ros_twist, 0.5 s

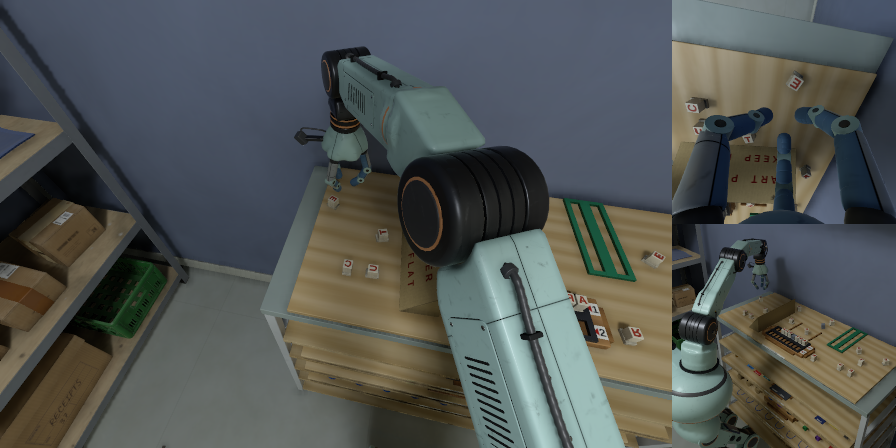R 572 313 987, 1 1 -100, 93 -38 1, 30, tips 0 -23 146, 20 11 146, -20 12 146. Base. Camera 49 226 1489, 61 12 -78, 20 -98 0

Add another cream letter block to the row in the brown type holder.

twist: {linear: {x: 0.024, y: 0.050, z: -0.067}, angular: {x: -0.01, y: 0.01, z: -0.06}}
gripper: {position: 0.030}
thumb: {thumb_x: 0.000, thumb_y: 0.000, thumb_z: 0.000}
index: {index_x: 0.000, index_y: 0.000, index_z: 0.000}
middle: {middle_x: 0.000, middle_y: 0.000, middle_z: 0.000}
cmd_vel: {linear: {x: 0.000, y: 0.000}, angular: {z: 0.000}}
